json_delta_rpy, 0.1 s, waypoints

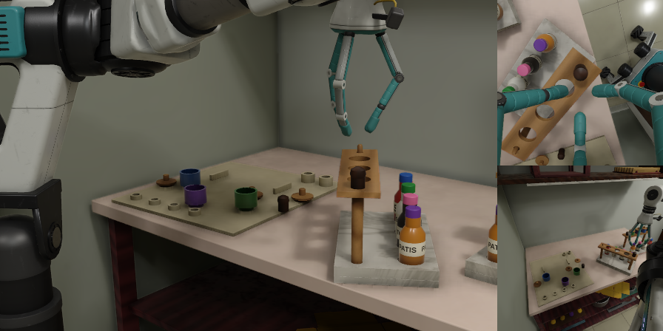R 131 -519 252, 3 3 -100, -9 100 3, 34, tips 0 -23 199, 20 12 199, -20 11 199. Base. Camera -902 -482 467, 96 12 -26, 12 -99 -3

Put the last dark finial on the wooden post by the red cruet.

{"arm": {"position": {"x": 72.9, "y": 31.8, "z": -3.7}, "rotation": {"roll": -0.6, "pitch": -0.7, "yaw": 15.5}, "grip": 0.21, "thumb": {"thumb_x": 0.0, "thumb_y": -2.0, "thumb_z": 0.0}, "index": {"index_x": 0.0, "index_y": 0.2, "index_z": -0.1}, "middle": {"middle_x": -1.0, "middle_y": 1.0, "middle_z": 0.0}}, "base": {"forward": -0.1, "left": 0.0, "turn_left": 0.0}}
